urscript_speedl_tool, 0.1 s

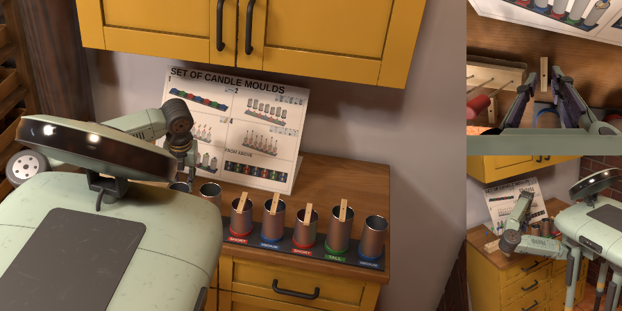R -111 972 1167, 2 98 17, 99 -1 -11, 27. Camera 1017, 2 60 80, 100 -3 0

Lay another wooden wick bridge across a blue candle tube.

speedl(in_tool([-0.007, 0.000, 0.046, 0.00, 0.00, 0.00]), a=5)
rq_move(198)
